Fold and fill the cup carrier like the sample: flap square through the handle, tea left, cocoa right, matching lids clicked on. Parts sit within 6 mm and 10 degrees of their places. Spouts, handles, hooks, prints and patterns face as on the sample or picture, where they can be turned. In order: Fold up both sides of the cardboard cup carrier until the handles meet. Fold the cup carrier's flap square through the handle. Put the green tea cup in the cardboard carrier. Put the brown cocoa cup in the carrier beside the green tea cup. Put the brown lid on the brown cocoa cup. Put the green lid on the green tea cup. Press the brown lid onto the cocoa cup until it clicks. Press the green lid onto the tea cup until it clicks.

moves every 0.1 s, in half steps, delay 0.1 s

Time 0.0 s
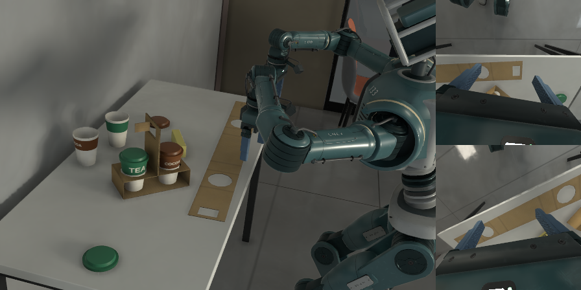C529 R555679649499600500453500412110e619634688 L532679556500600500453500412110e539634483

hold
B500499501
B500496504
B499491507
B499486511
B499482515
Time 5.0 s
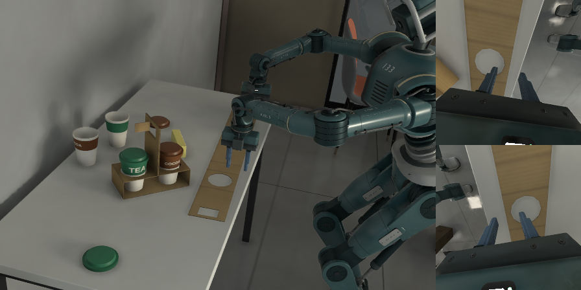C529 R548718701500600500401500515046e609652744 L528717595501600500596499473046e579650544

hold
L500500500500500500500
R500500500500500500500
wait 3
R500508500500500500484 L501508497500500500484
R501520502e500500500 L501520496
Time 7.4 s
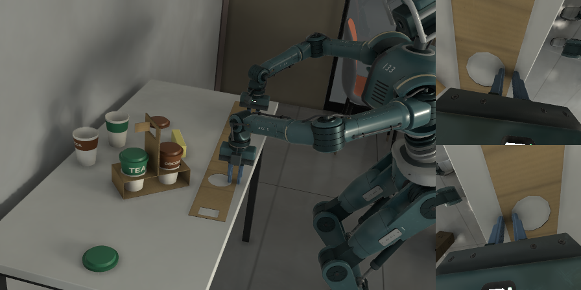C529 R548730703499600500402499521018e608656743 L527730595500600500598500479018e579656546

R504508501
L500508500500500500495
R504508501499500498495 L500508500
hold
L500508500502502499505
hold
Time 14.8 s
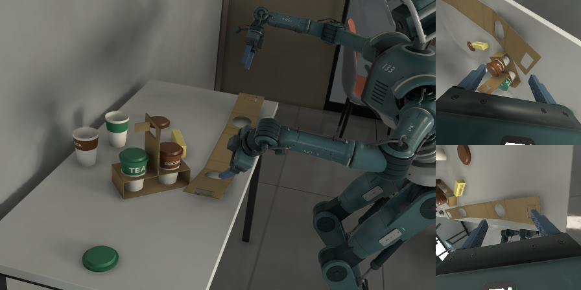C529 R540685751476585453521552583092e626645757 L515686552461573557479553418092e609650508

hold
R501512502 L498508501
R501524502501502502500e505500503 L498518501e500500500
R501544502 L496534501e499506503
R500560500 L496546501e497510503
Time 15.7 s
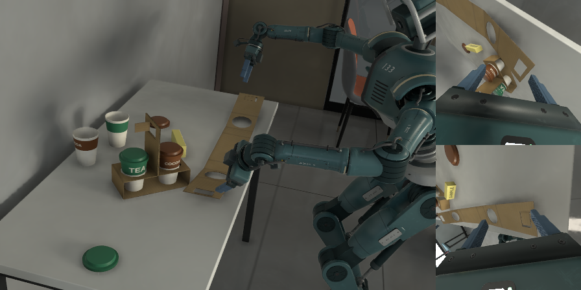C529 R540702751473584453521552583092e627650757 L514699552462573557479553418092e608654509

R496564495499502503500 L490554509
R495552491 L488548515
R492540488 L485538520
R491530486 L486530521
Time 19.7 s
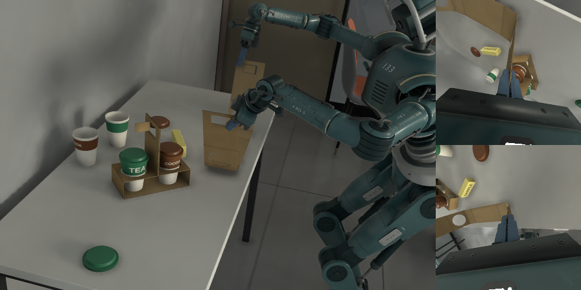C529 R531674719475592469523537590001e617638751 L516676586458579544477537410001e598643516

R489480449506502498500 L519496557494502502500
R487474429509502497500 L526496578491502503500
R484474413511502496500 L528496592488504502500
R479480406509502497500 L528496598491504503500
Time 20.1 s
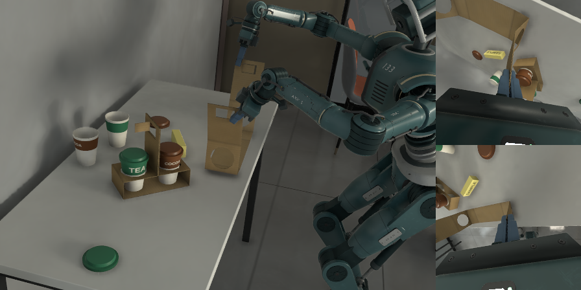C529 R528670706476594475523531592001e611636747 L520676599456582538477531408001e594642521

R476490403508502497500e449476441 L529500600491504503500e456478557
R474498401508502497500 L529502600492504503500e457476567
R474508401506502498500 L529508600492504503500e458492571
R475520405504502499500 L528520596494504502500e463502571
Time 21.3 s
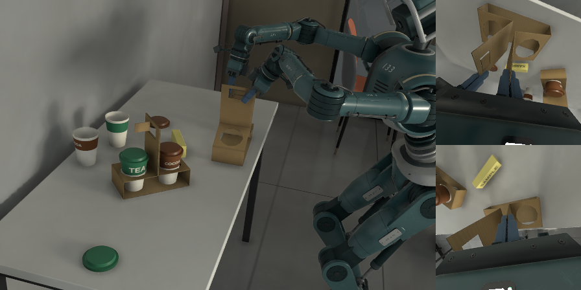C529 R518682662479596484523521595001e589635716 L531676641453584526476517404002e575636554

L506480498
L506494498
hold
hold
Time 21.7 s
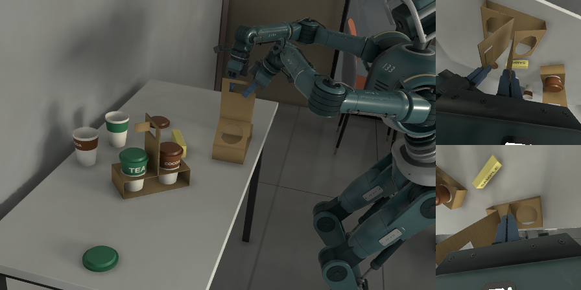C529 R518682662479596484523521595001e589635716 L531673641453584526476516404002e576634555

hold
hold
L508500504497504499540
L509502508494504500540
L511502513492504501540e497486522
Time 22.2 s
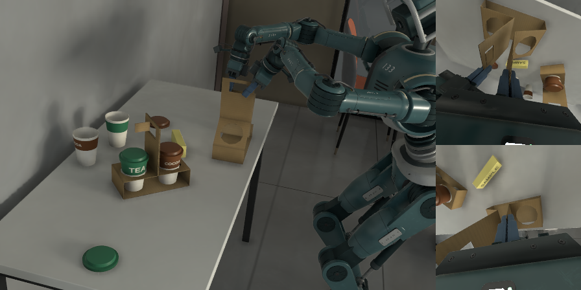C529 R517682662478596484524521595001e589635717 L532673641453585525476515404007e575633555

L506500517492502503540
L504500520491500503540
L505500522490500501540
L505500522490500501540
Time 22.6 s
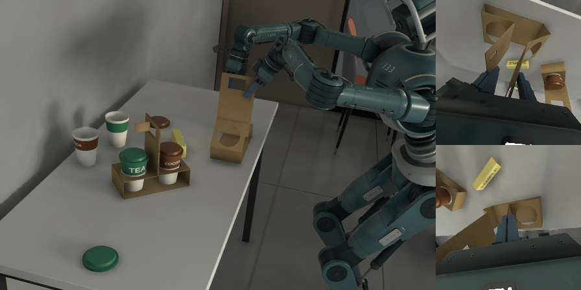C529 R517682663479596484525521595001e589635716 L533673645452585519475508404043e575631561

L506500519491500503540
L503500516492500503535
L502500512494500502500
L502502506496500501500
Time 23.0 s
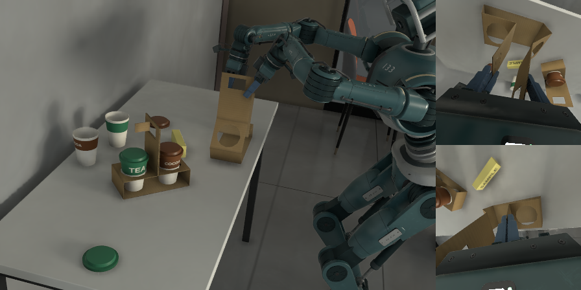C529 R517682663479596484525521595001e589635716 L534673649450586514475501403079e574629568

L501500502
hold
R500498500
R501490502502500499500
R501478502504500499500
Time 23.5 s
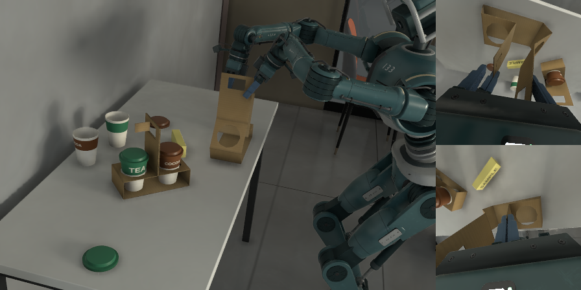C529 R517682663479596484525521595001e589635716 L534673650450586513475500403091e574629569

R501462504506500498500
R501454504508500497500
R501458504508500497500
R499470504
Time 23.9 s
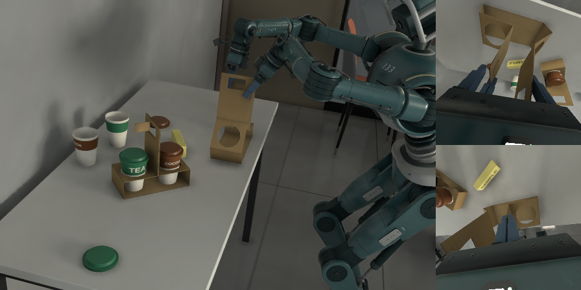C529 R517675664480597488525517595001e589631714 L534673650450586513475500403091e574629569

R499486503502500499500
R500496500
hold
R500500500
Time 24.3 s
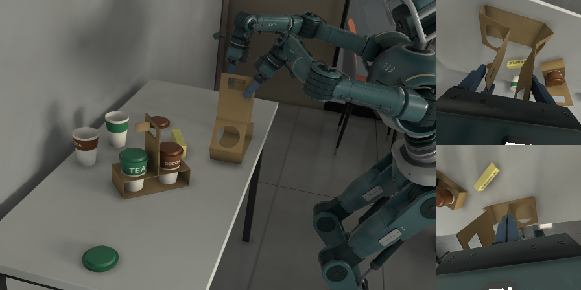C529 R517671664481598490525515596001e589629713 L534673650450586513475500403091e574629569

R500500500500500500540
R500500500500500500540
R500500500500500500539
hold
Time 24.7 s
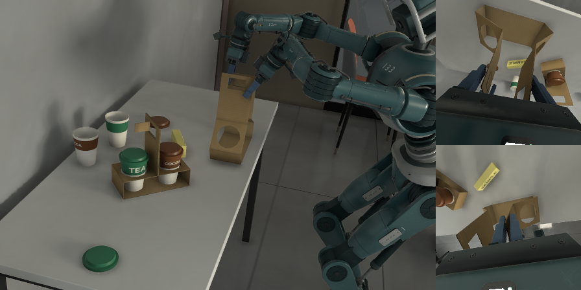C529 R518671664481598490525515596009e589629713 L534673650450586513475500403091e574629569

hold
hold
hold
hold
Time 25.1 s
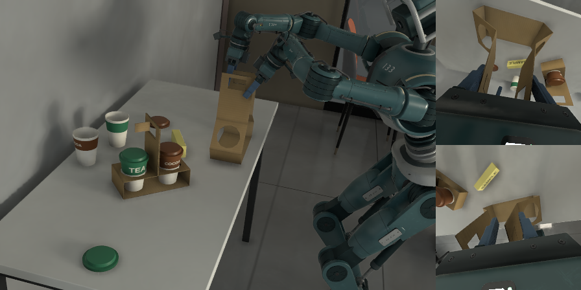C529 R518671664481598490525515596044e589629713 L534673650450586513475500403091e574629569

hold
R496496501
R491490503
R479472507
R470458512
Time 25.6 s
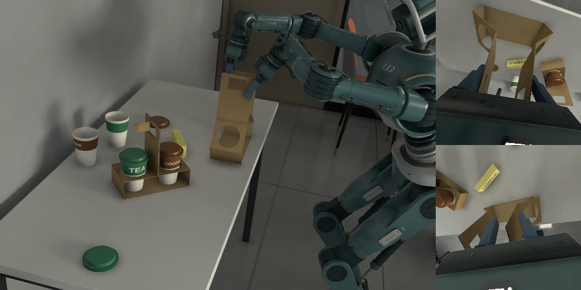C529 R516670665481598490525514596044e588628712 L534673650450586513475500403091e574629569

R470456523494500502500
R478464537486498502500
R498484558474498504500
R514502569468498504500
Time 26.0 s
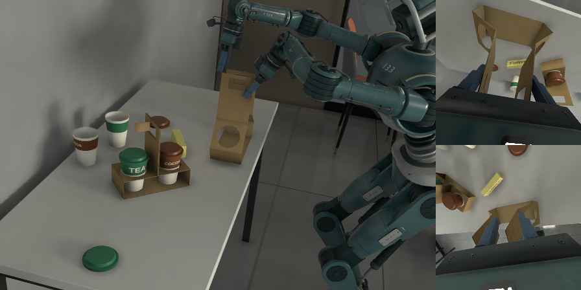C529 R511661671480596483524522595044e588626709 L534673649450586513475500403091e574629569

R521508563472498505500
R516506541480498502500
R508502518490498501500
hold
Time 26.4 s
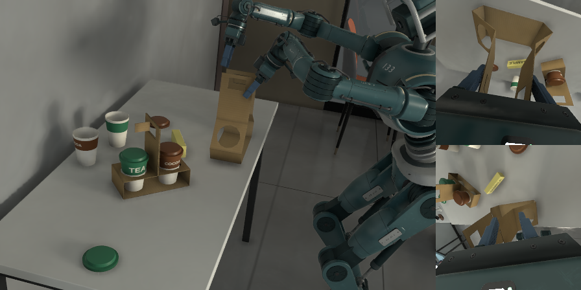C529 R515662682478591465522539589044e595631726 L534673650450586513475500403091e574629569

hold
R504512501496500499460 L500502500500500500490
R513528502492500501460 L500502500500500500490
R525552504487500500460 L500504500500500500490
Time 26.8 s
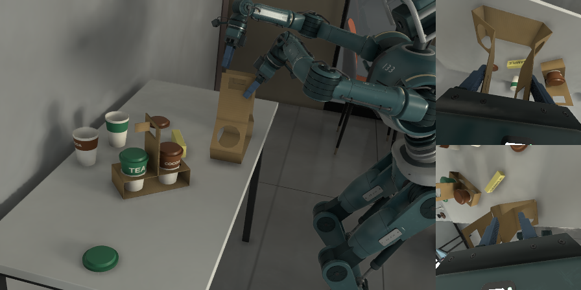C529 R515664682478590463521542588037e595632728 L534673649450586513475500403083e574629569

R534570506483498499467 L500504500500500500490
R540584508479498501500 L499504498500500500490
R542590507477498501500 L499504498500500500490
R544592506477496501500 L499506498500500500460
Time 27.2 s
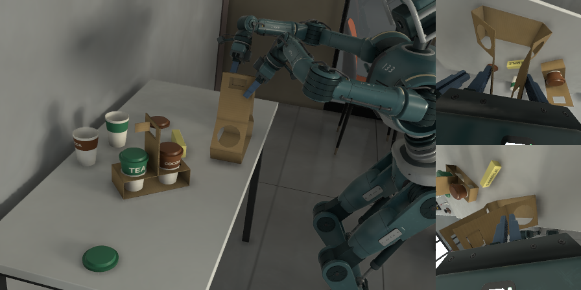C529 R523680684477585452520553583001e602643738 L534674649450586513475500403065e574629569

R544590506477496501500 L499506498500500500490
R545590508477498501500 L499506498500500500490
R545590508477498499500 L499504498500500500490
R543590509477496499500 L499504498500500500490
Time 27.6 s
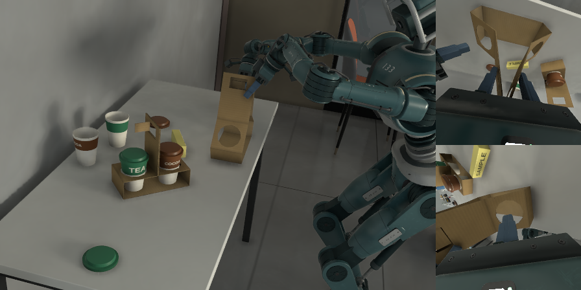C529 R532700685478575438518566573000e613655747 L534675649450586513475500403042e574630568

R542588507477496501500 L499506498500500500490
R537580503482498502500 L500516500500500500490
R530568494485498501500e522532501 L500526500500500500490
R516552484489500499500 L499542498500500500490
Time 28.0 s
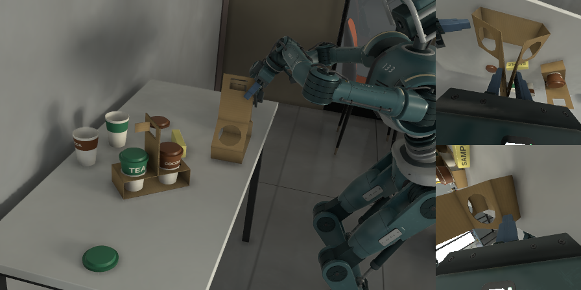C529 R541717686479564426516576562000e621666750 L534677649450586513475500403023e574631568

R506536475 L499556498500500500491
R500524468 L500564500e497528503
R498518469 L500566500e497526505
R497514478 L500566500e497530505
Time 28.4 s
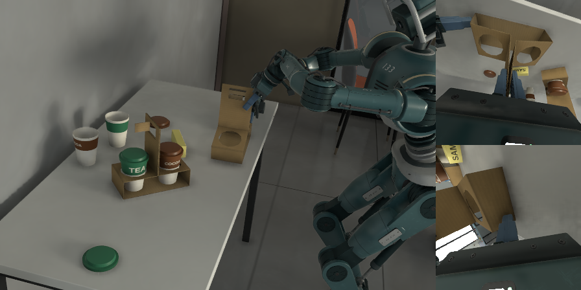C529 R542724681479562424516579560000e621671748 L534687649450586513475500403010e573636568

R498510488 L500566500e499532503
L500562500
R499502498 L500558500
L500542500
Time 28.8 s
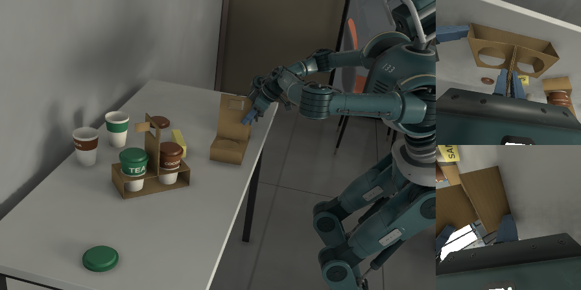C529 R541727678479562424516579560000e620672747 L534703649450585513475500403010e573643569

L500528500
L500514500
hold
hold
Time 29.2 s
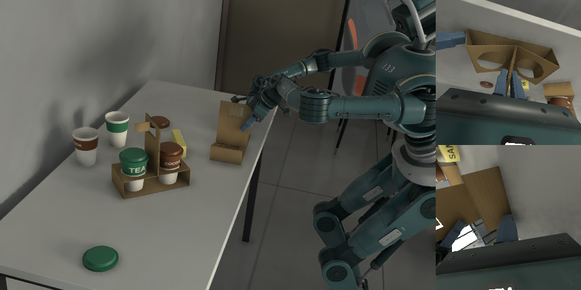C529 R541727678479562424516579560000e620672747 L534708648450585513475500403010e573647569

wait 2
R501500496
R500500494
R497500491 L500502500
R496500489 L500506500
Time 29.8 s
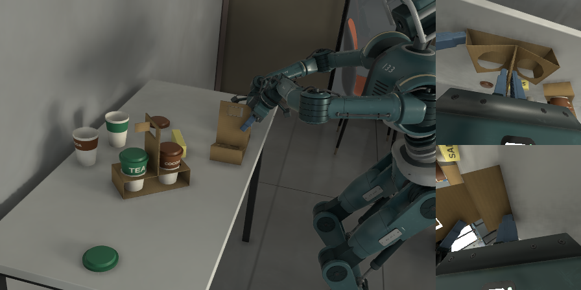C529 R541726678479562424516579560000e620672747 L534708648450586513475500403010e573647569

R498500488
R499500490 L501506502
hold
hold
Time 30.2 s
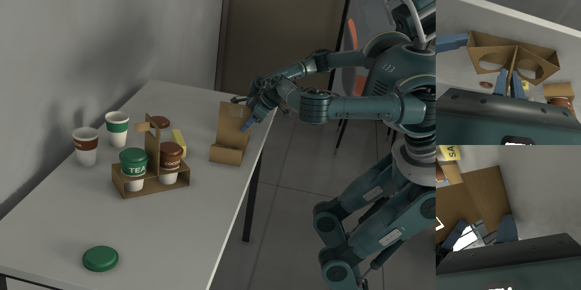C529 R541726675479562424516579560000e619672746 L534709648450585513475500403010e573647569

hold
L500502500499500498497
L500500500499500498497
L500500500502500499497
L501500502502500499497
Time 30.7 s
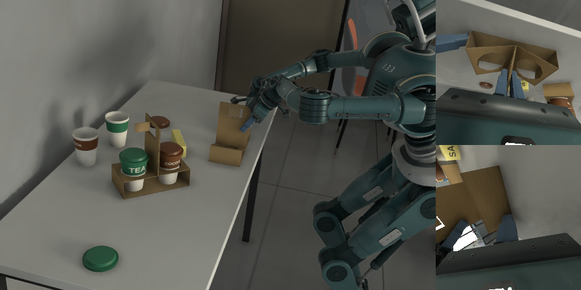C529 R541726675479562424516579560000e619672746 L533709648450585512475499403007e573647570

hold
hold
R500502500 L500500500
R501502502 L500496500499500498497
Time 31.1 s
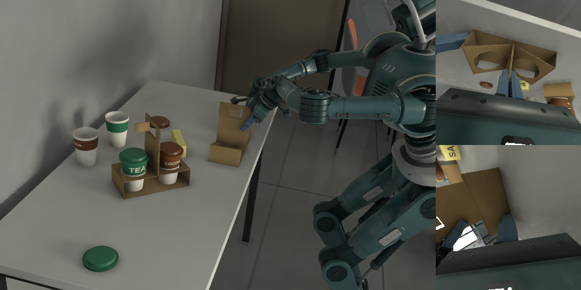C529 R541726675479562424516579560000e619672746 L533709649449585513475500403004e573647569

R502502506 L500486500
R501500508 L500472500
R501500508 L500464500
R500500506 L499464498
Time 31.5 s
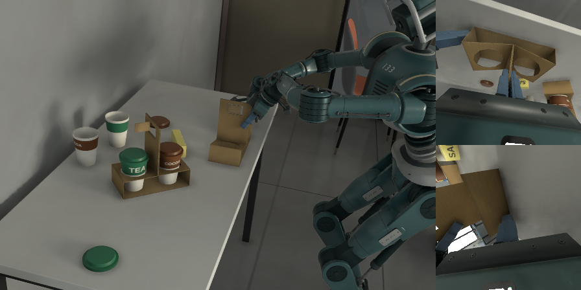C529 R541727676479562424516579560000e619672746 L534706649450586513475500403003e573646569

R501500504 L500468500e499480496
L500476500e500482500
L500486500e500490500
Le500498500
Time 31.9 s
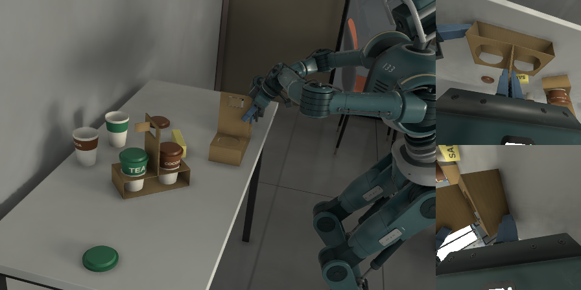C529 R541726677479562424516579560000e620672746 L534699648450586513475500403003e573642569

hold
L500500500
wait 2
R499486504494502502500
R499470511485504507500
R499444522474508511500
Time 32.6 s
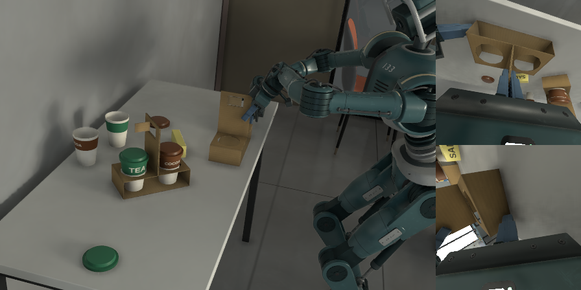C529 R541725677479561423516580559000e620672747 L533698648450586513475500403003e573642569

R497420524465512514500
R493404511459514516500
R490400495454512515500
R488400483454510515500
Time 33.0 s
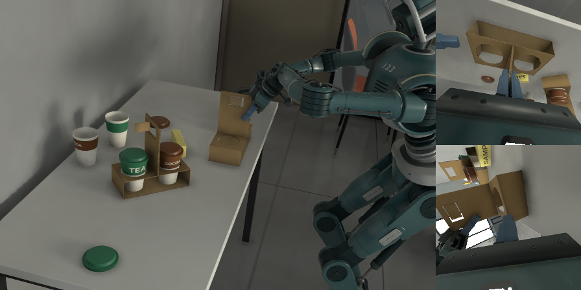C529 R541710681467539414511592537000e629673751 L534698649450586513475500403003e573642569

R489404478456510514500
R489418480462508513500
R491436484469506508500
R494458489480502504500
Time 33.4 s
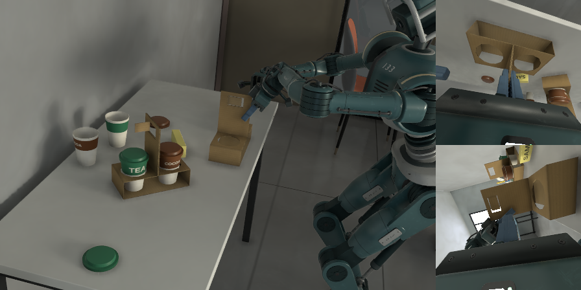C529 R538690677459507409503600506000e632678750 L534698648450586513475500403003e573642569

R496478495489502504500
R499492496
R499498498
hold
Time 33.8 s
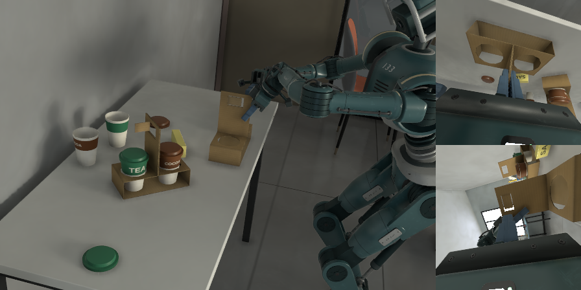C529 R537684676457496410500600496000e632681749 L533698648450586513475500403003e573642569

hold
hold
R491498478500498500500
R481496454
R468496428500498500500
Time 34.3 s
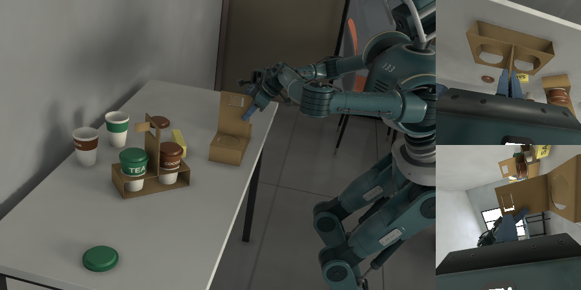C529 R537684675457496410500600496000e631681748 L534698649450586513475500403003e573642569

R459496415500498500500
R462496418500498500500
R469496430
R474498447
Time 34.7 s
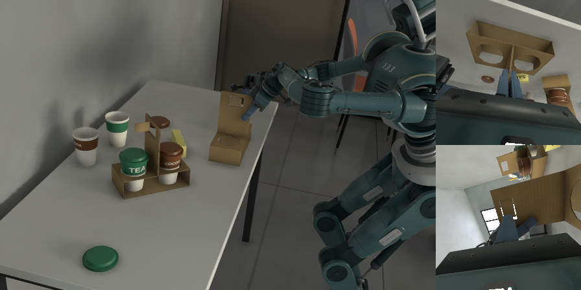C529 R529683657459496409500600496000e620683739 L533698648450586513475500403003e573642569

R478500459
R478502465
R479500469
R478500478
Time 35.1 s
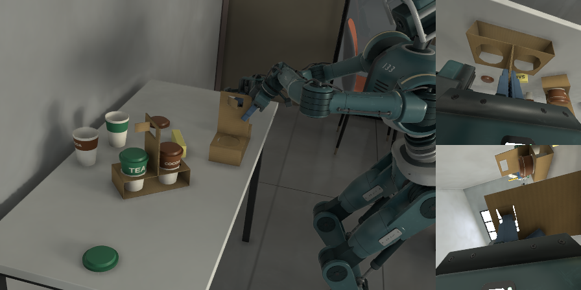C529 R524682648459496409500600496000e613684733 L533698648450586512476500403003e573642568

R477500489
R477500501
R485500505
R494500506
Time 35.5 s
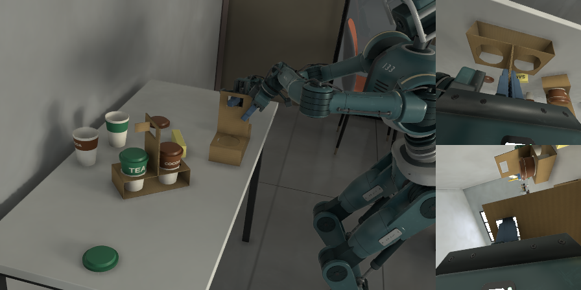C529 R519683645460496409500600496000e609683729 L533698648450586512475500403003e573642569

R504500511
R519500525
R535500541
R544500551
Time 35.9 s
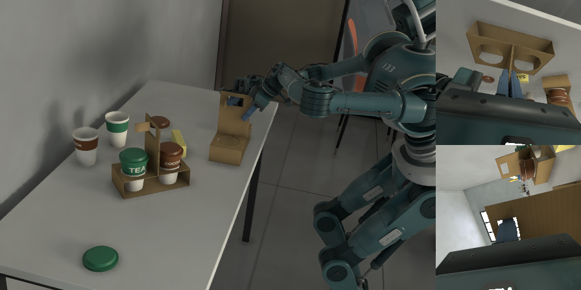C529 R520682647459496409500600496000e611683731 L533698648450586513475500403003e573642569

R546500556
R547502560
R547504558
R539502548
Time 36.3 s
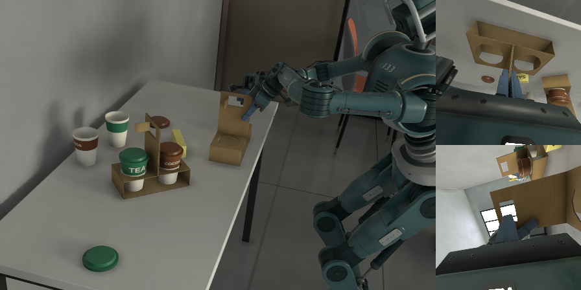C529 R530683660459496409500600496000e622683741 L534698649450586513475500403003e573642569

R526500534
R514500516
R504500505
hold
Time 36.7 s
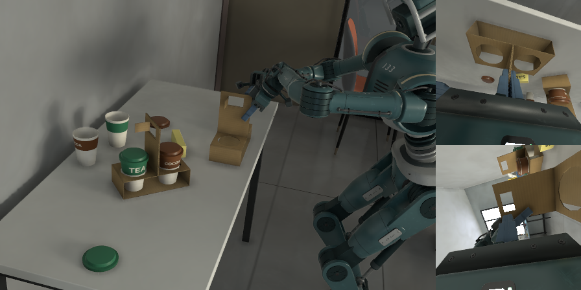C529 R536683667459496409500600496000e629682746 L534698648450586513475500403003e573642569

hold
R500500500
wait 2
R500500500500500500540 L500500500500500500540
R500500500502500499540 L502500499500500500540
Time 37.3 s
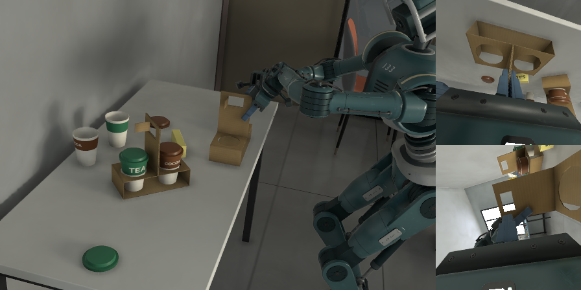C529 R536683668459496409500600496000e629682746 L534698648450586513475500403004e573642569

R499500503503498495540 L510494499500500500540
R497498505504498492540 L520488496500500500540
R496494506504498488540 L531478492500500500540
R494494508506498481540 L540470487500502500540
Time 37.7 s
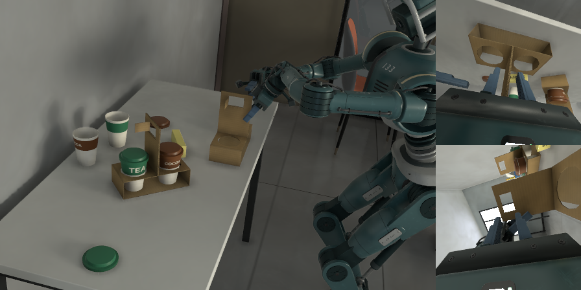C529 R536683668460500408504600498034e628680747 L537697648450586513475500403040e573641568

R493492511509498476540 L542466480500506500540
R492492513511498469540 L535468474498512501540e507472464
R489490518515500461540e478436518 L515472461494526502539
R487490523517502456536e475428514 L492476450491542503500
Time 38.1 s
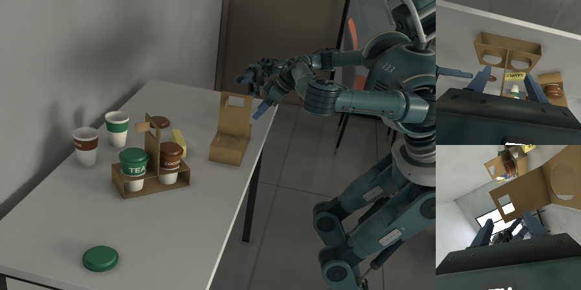C529 R534681671463514408524597505070e625672750 L544690643450585516468499405076e574637562

R485490526520504453500 L471480438489554506500
R487494525521504449500 L458484432488564508500
R486494528522506451500 L452484432489568512500
R485494526520508453500 L449486435490568516500
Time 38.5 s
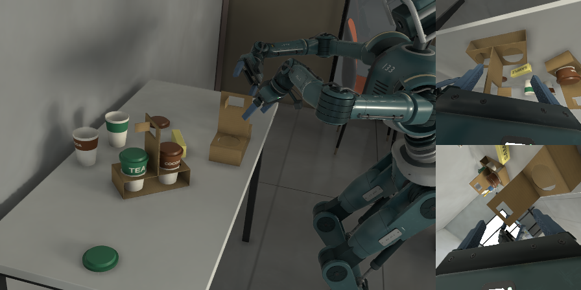C529 R531679676469539413556581516102e619658752 L538685630455585528433489427102e579634544

R487494525521510455500 L448486437491566518500
R487496525520510460500 L448486437492566521500
R487498525521512461500 L448484437494566525500
R487498525519512462500 L446486438494566527500e526516464
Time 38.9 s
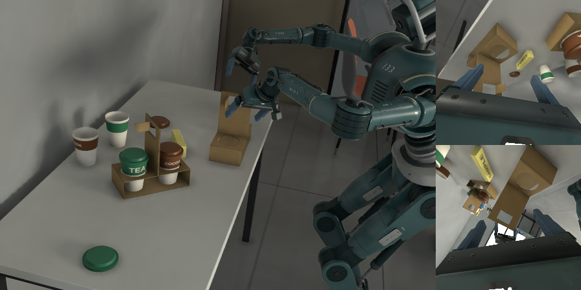C529 R529678681478557421578559521102e613648748 L528683618461582542410477462102e587637530

R487498525520512464500 L444484440495564531500e518516477
R488498527521514468500 L445484442497562535500
R487498525522514470500 L443484443497562537500
R487496525520514470500 L441484444500560538500
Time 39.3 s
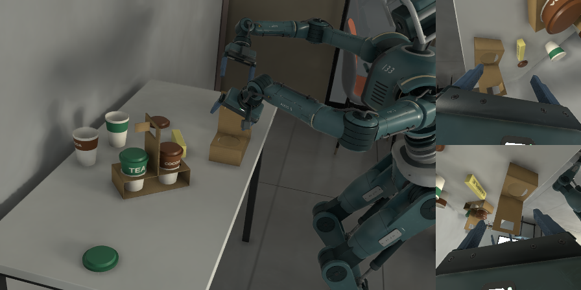C529 R526678687488573433592533520102e606641742 L517679605467576556410457506102e591641524

R487500525518514473500 L439484444501558542500
R486500528519512475500 L438484445502556544500
R487498525518512479500 L441484450501548542500
R490498520515510482500 L448488458502540537500
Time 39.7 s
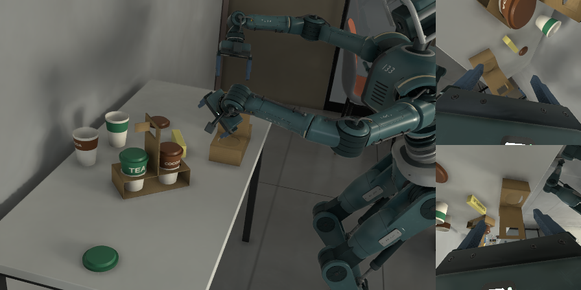C529 R524677693498583444599511513102e599636734 L504676592474567570436434540102e588648528

R494498513509506489500 L463490470502528527500
R494500508506504494500 L477496482501516516500
R497500505503502497500 L489498491501506508500
L496498495499502504500
